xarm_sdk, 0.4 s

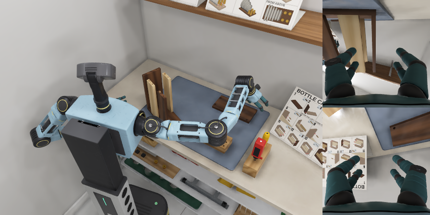R 488 -647 227, 37 -36 -85, 60 80 -8, 70, tips 18 -43 131, 19 43 131, -19 43 131, -19 -43 131. L 364 89 117, 81 -59 0, 59 81 0, 86, tips 19 51 131, 19 -51 131, -19 -51 131, -19 51 131. Base. Camera -655 -645 1291, 63 32 -71, 37 -92 -8
right.set_servo_cartesian([488.4, -646.6, 226.7, -174.9, 30.9, 145.8])
right.set_gripper_position(532)
right.move_thumb(18.3, -43.2, 131.1)
right.move_index(18.6, 43.0, 131.0)
right.move_middle(-18.6, 42.6, 130.8)
right.move_ring(-18.6, -42.5, 131.2)
left.set_servo_cartesian([363.9, 88.5, 117.4, 179.1, 90.0, 142.8])
left.set_gripper_position(655)
left.move_thumb(18.7, 51.1, 131.3)
left.move_index(18.6, -51.2, 131.3)
left.move_middle(-18.6, -51.3, 131.3)
left.move_ring(-18.6, 50.9, 131.1)
base.move(0.0, 0.0, 0.0)

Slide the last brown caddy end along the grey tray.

right.set_servo_cartesian([488.3, -677.0, 176.5, -179.7, 34.9, 135.3])
right.move_thumb(18.3, -43.3, 131.1)
right.move_index(18.6, 43.2, 131.0)
right.move_middle(-18.6, 42.9, 130.9)
right.move_ring(-18.6, -42.8, 131.2)
left.set_servo_cartesian([364.1, 88.7, 117.3, -26.5, 90.0, -62.7])
left.set_gripper_position(658)
left.move_thumb(18.7, 51.6, 131.6)
left.move_index(18.6, -51.6, 131.2)
left.move_middle(-18.6, -52.0, 131.2)
left.move_ring(-18.6, 50.9, 131.0)
base.move(0.0, -0.2, 0.0)
